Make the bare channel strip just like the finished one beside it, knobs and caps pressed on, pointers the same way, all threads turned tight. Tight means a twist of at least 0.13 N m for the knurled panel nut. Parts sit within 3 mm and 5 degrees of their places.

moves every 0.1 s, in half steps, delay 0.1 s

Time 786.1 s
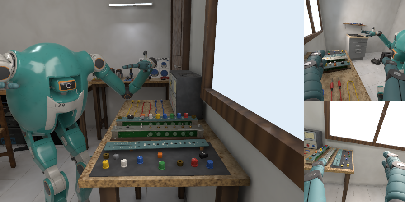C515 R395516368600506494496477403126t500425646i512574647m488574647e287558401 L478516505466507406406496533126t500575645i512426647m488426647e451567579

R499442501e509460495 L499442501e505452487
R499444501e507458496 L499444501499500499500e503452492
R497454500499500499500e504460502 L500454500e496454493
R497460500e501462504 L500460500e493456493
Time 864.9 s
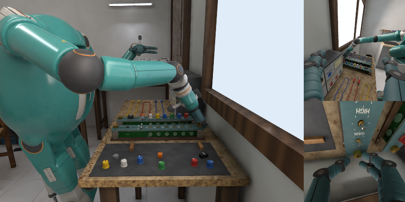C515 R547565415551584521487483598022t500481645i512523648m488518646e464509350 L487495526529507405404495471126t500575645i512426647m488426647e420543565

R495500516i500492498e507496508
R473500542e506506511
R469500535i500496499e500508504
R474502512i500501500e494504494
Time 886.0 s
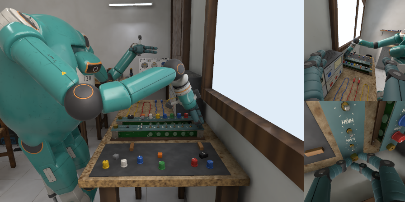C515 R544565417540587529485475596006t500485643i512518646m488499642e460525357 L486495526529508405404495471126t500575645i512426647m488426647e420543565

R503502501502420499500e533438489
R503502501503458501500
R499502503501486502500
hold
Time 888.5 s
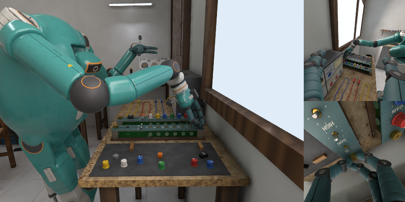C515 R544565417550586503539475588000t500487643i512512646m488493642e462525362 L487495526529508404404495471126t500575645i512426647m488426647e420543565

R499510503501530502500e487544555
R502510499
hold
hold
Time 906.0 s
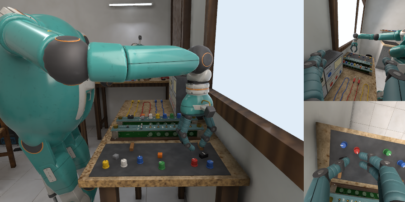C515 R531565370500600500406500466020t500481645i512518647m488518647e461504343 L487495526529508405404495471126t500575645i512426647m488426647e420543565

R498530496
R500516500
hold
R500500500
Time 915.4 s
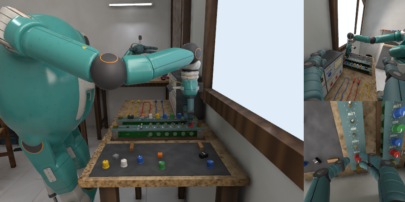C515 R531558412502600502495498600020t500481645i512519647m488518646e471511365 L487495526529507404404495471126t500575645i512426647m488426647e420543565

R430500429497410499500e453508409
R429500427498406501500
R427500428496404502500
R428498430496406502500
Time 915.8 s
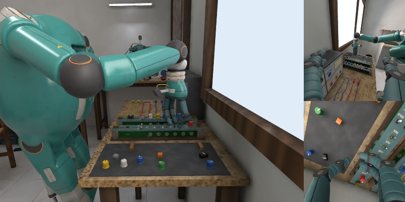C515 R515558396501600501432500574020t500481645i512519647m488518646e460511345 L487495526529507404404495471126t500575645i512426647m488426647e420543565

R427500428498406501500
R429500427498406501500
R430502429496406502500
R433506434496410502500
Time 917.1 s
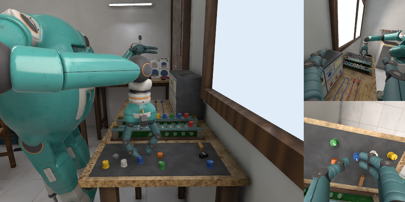C515 R491569372500600500403500474020t500481645i512519647m488518646e436504323 L487495526529508404404495471126t500575645i512426647m488426647e420543565

R494526506501504497500
R495528503500504500500
R498522501
R500512500
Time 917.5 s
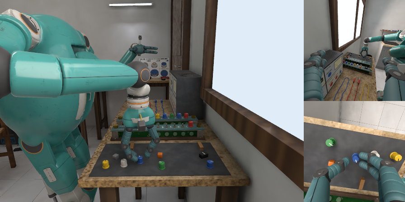C515 R490574373500600500403500476020t500481645i512519647m488518646e435507323 L487495526529508404404495471126t500575645i512426647m488426647e420543565

hold
hold
Rt500504500i500496500m500496500
Rt500505500i500495500
Rt500505500i500495500m500496500
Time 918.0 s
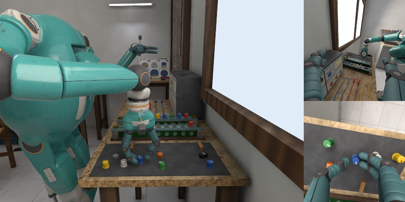C515 R490575373501600500403501476017t500483645i512517647m488517646e435507323 L487495526529508404404495471126t500575645i512426647m488426647e420543565

Rt500505500i500495500m500495500
Rt500505500i500495500
Rt500501500i500499500m500495500
Rt500502499i500498499m500499500
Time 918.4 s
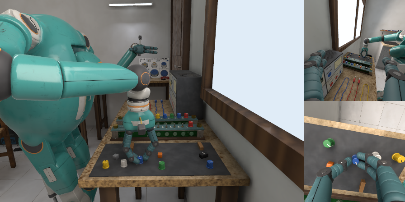C515 R490575373501600500403501476008t500487646i512513647m488513647e435507323 L487495526529508404404495471126t500575645i512426647m488426647e420543565

Rt500505498i500495498m500497499
Rt500509496i500493497m500495497
Rt500507497i500495498m500496498
R500496500t500507497i500494498m500495498
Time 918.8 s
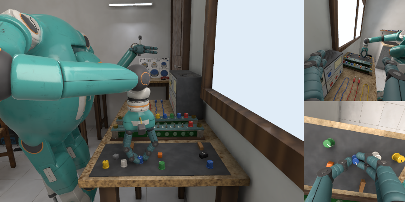C515 R490575373501600500403500476007t500488645i512512647m488512646e435507323 L487496526529508404404495471126t500575645i512426647m488426647e420543565

R500472500
R502442504500502500500
R507418510500512500500
R517412523501528502500
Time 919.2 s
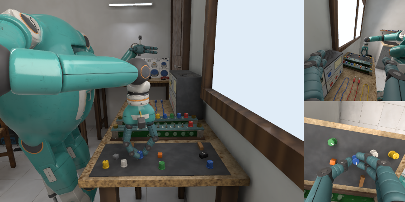C515 R491566374501600500402501478006t500488645i512512647m488512646e436503322 L487495526529508404404495471126t500575645i512426647m488426647e420543565

R537440544503556501500m500494498
R556476565503584501500t500507497i500494498
R566496576500598500500
R566500576500600500500
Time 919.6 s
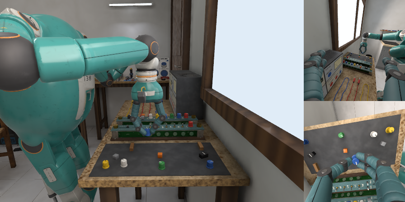C515 R500556384500600501403500526006t500488645i512512647m488512646e450506333 L487496526529508405404495471126t500575645i512426647m488426647e420543565

R563502575502600499500e568514572
R565500574502600499500e565504574
R565500574502600499500
R563502575500598500500
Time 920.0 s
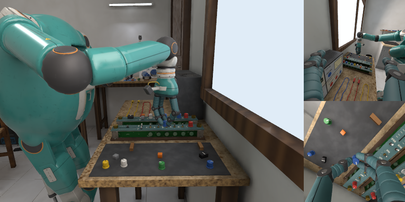C515 R514556401500600500447500585006t500488645i512512647m488512646e464509349 L487495526529508405404495471126t500575645i512426647m488426647e420543565

R559502568500590500500
R550506559502578499500
R533518539501554497500
R517526518501528497500
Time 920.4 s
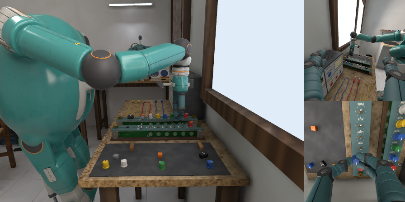C515 R526557415500600500507500600006t500488645i512512647m488512646e472510365 L487496526529508405404495471126t500575645i512426647m488426647e420543565

R507520505
R502508499500502500500
hold
hold
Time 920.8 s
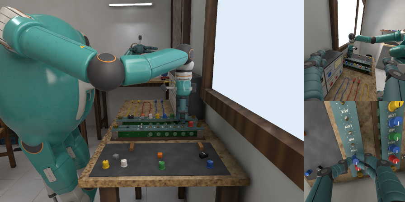C515 R527560416500600500515500599006t500488645i512512647m488512646e472512366 L487495526529508405404495471126t500575645i512426647m488426647e420543565

R500500500502502499500t500509496i500492497m500492497
R500502500502504499500t500515493i500487495m500487495
R500504500t500520490i500484493m500484493
R498506501
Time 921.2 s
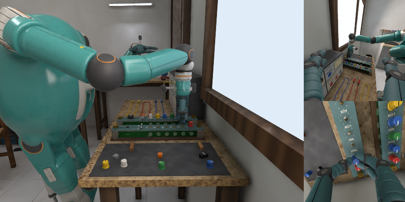C515 R527561416501600501516499599004t500489645i512510646m488512646e472512366 L487495526529508404404495471126t500575645i512426647m488426647e420543565

R498510501m500484493
R500512500
R500512500m500483492
R500510500
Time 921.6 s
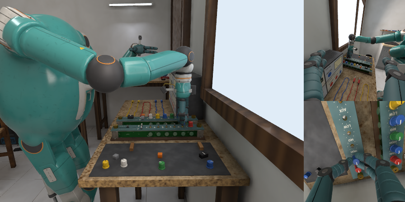C515 R527563416501600501516499599004t500490645i512510646m488512646e471513366 L487496526529508404404495471126t500575645i512426647m488426647e420543565

R500506500
hold
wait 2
R500502500
hold
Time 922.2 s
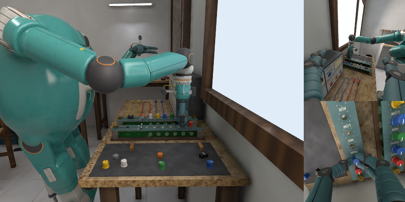C515 R527564416501600501516499599004t500490645i512510646m488512646e471513366 L487495526529508404404495471126t500575645i512426647m488426647e420543565

R500508500
R500512500
R500516500
R500522500
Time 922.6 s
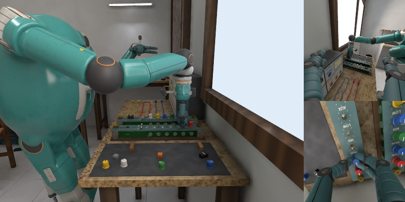C515 R527564416501600501516499599003t500490645i512509646m488511646e471514366 L486495526529507404404495471126t500575645i512426647m488426647e420543565

R499524498
R499524498t500520490m500486494
R499524498498500501500
R499522498
R499514498
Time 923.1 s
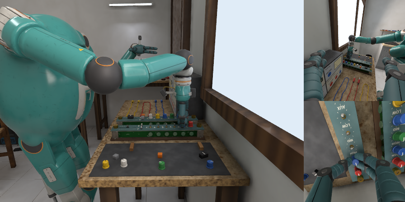C515 R527565417501600502516498599003t500489645i512508645m488510645e471514366 L486496526529508404404495471126t500575645i512426647m488426647e420543565

R499506498
R499500498
R499494498
hold
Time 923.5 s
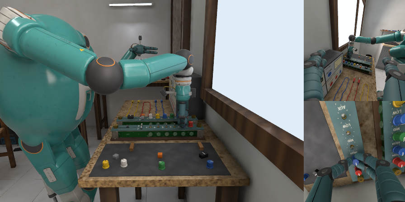C515 R527565416501600501516499599003t500489645i512509645m488511646e471514366 L487496526529508405404495471126t500575645i512426647m488426647e420543565

hold
Rt500519490i500485493m500484493
hold
Rt500514493i500488495m500488495
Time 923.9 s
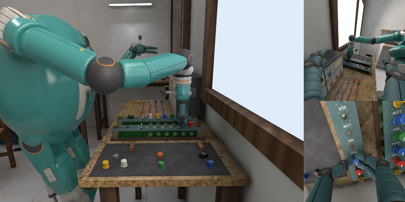C515 R527564416501600501516499599004t500489645i512509646m488512646e471514366 L487495526529508405404495471126t500575645i512426647m488426647e420543565

Rt500505498i500496499m500496499
Rt500499500i500501500m500501500
Rt500498500i500502500m500502500
Rt500497499i500503499m500503499
Rt500497499i500503499m500504499
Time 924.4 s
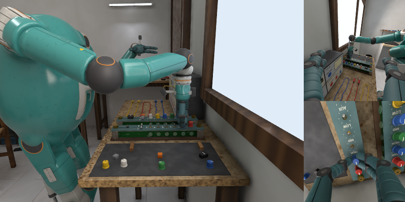C515 R527564416501600501516499599010t500487645i512512646m488514646e471513366 L487495526529507404404495471126t500575645i512426647m488426647e420543565

R500500500t500495500i500506500m500505500
Rt500495501i500507501
Ri500504501m500502501
hold
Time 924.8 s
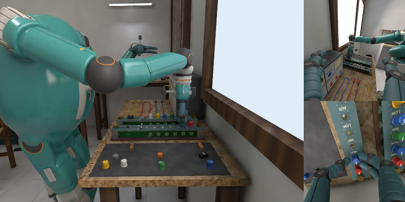C515 R527564416501600501516499599020t500481645i512519647m488519646e471513366 L487495526529508404404495471126t500575645i512426647m488426647e420543565

R499498498500498500500
R495480491500488500500
R492464481500470500500
R484470461500442500500
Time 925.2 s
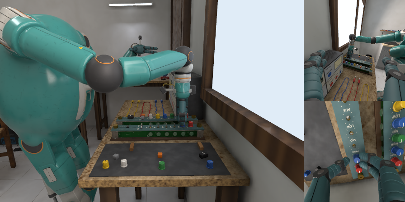C515 R527560414501600501505499600021t500481645i512519647m488519647e471511363 L487495526529507404404495471126t500575645i512426647m488426647e420543565

R476488443498416501500
R473498433497402499500
R473500433497398499500
R473500433498398501500
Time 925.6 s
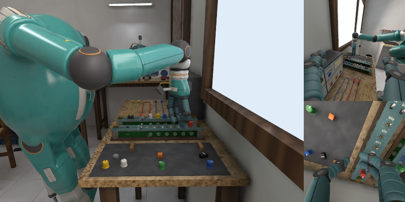C515 R521558401501600500441500580021t500481645i512519647m488519647e465507350 L487495526529507404404495471126t500575645i512426647m488426647e420543565

R473502433498398501500
R473500433498398501500
R473500433498398501500
R473500433498398501500
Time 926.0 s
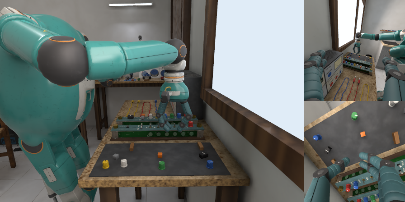C515 R515558386500600500401500517021t500481645i512519647m488519647e457502338 L487495526529507404404495471126t500575645i512426647m488426647e420543565

R473500433497398499500
R473500433497398499500
R475504436498402501500
R478524446498418501500
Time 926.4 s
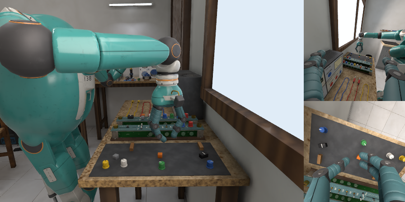C515 R509558371501600500416501445021t500481645i512519647m488519647e448497328 L487495526529507404404495471126t500575645i512426647m488426647e420543565

R484544461498440501500
R493552479498466501500
R499544494500488500500
R500526500
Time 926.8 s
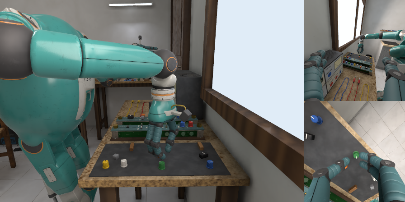C515 R507568366500600500436500423021t500481645i512519647m488519647e444499326 L487496526529508405404495471126t500575645i512426647m488426647e420543565

hold
hold
hold
R496514502500502500500
R494526501
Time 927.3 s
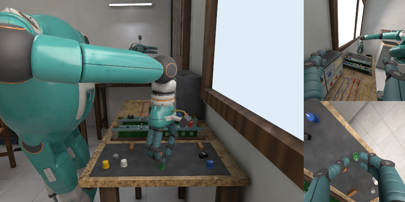C515 R507569366500600500435500424021t500481645i512519647m488519647e444500326 L487495526529508404404495471126t500575645i512426647m488426647e420543565

R494528501
R498522501500502500500
R500514500
hold
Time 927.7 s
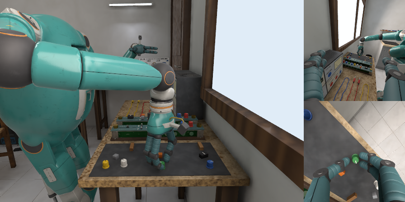C515 R506575366500600500434500424021t500481645i512519647m488519647e444502327 L487495526529508404404495471126t500575645i512426647m488426647e420543565

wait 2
Rt500505500i500495500m500495500
hold
Rt500505500i500494500m500494500
Rt500505500i500494500m500494500
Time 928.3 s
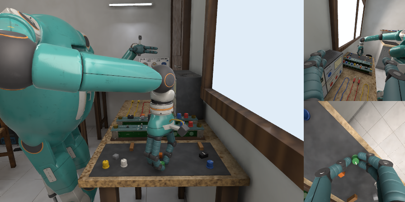C515 R506575366500600500434500425012t500485645i512514647m488515647e444503327 L487495526529508404404495471126t500575645i512426647m488426647e420543565

Rt500505500i500494500m500494500
Rt500500499i500499500m500494500
Rt500503498i500497498m500497498
Rt500507497i500495497m500496497
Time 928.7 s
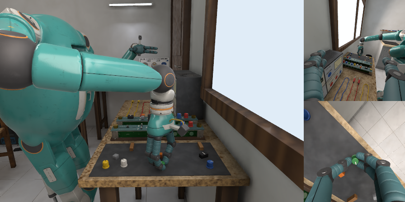C515 R506575366500600500434500425009t500486646i512512647m488511648e444502327 L487495526529508404404495471126t500575645i512426647m488426647e420543565

Rt500508497
Rt500506498i500497499m500497499
R500486500m500496499
R500460500
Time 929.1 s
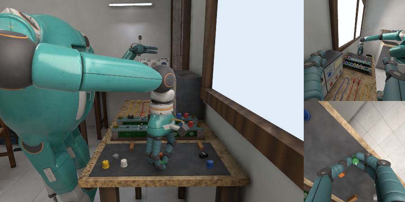C515 R506574366500600500434500425007t500488645i512512647m488512647e444502327 L487496526529508404404495471126t500575645i512426647m488426647e420543565

R502432504500504500500i500496498m500495498
R501410511500514500500
R505420527501538502500
R514456547501568502500t500506498i500496499
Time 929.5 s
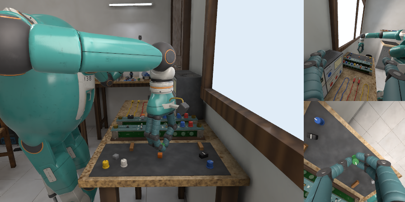C515 R507557369500600500424500434007t500487645i512511646m488512647e445495326 L486495526529507404404495471126t500575645i512426647m488426647e420543565

R517486561501588502500i500495499m500495498
R518498563502594499500t500507498
R518500563502596499500t500507497m500494498
R518502563500596500500i500495498
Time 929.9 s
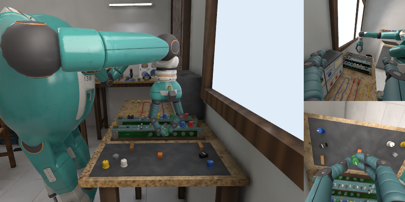C515 R510556382500600500400500496006t500488645i512511647m488512647e453499333 L487496526529508404404495471126t500575645i512426647m488426647e420543565

R519500565500596500500
R516500564502596499500e535530547
R518500563502596499500
R518502563500596500500
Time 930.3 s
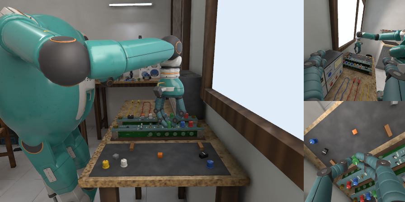C515 R514556395500600500417500556006t500488645i512511647m488512647e459504341 L487496526529508404404495471126t500575645i512426647m488426647e420543565

R518500563500596500500
R516500564502596499500
R516502559502592499500
R513506554500584500500
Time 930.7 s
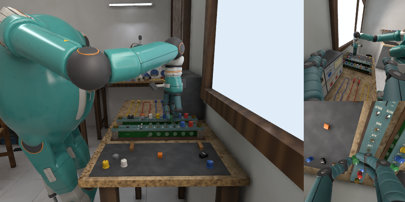C515 R518556410500600500482500598006t500488645i512511647m488512647e468509355 L487495526529508405404495471126t500575645i512426647m488426647e420543565

R510514540500562500500
R508524523502536499500
R503524510502516499500
R501514502500506500500
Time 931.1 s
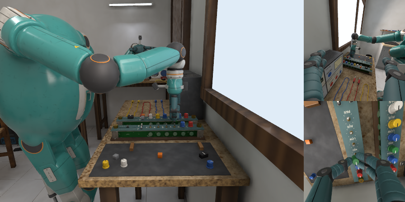C515 R520560416500600500514500599006t500488645i512511647m488512647e469513361 L487496526529508404404495471126t500575645i512426647m488426647e420543565

hold
hold
hold
Rt500511495i500491496m500490496
R498502501503502501500t500518491i500486494m500484493
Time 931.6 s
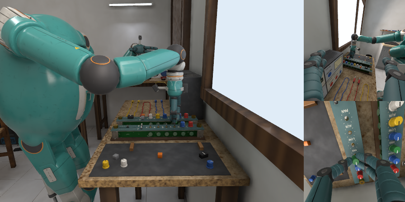C515 R520560416500600500514500599006t500488645i512511646m488512647e469513361 L487495526529508404404495471126t500575645i512426647m488426647e420543565

R498504501t500519490i500485493m500483492
R500506500
R500510500
R500512500
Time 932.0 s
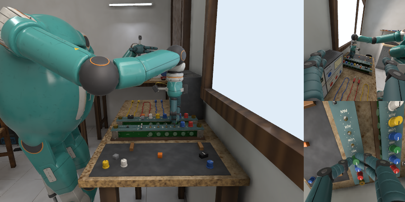C515 R520562416500600501515499599004t500489644i512510646m488511646e469514361 L487495526529508404404495471126t500575645i512426647m488426647e420543565

R500512500
R499510498
R499506498
hold
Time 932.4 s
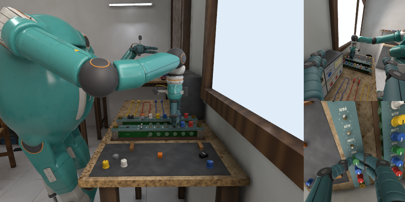C515 R520564416500600501515499599004t500489644i512510646m488511646e468514361 L487496526529508404404495471126t500575645i512426647m488426647e420543565

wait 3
R499502498
R499508498
R499514498
R499516498
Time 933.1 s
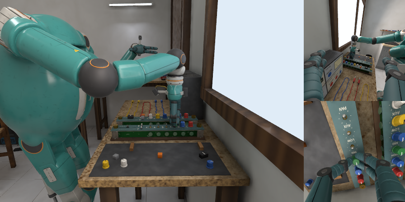C515 R520564416500600501515499599004t500489644i512509646m488511646e468515361 L487495526529508404404495471126t500575645i512426647m488426647e420543565

R499522498
R499524498
R499524498
hold
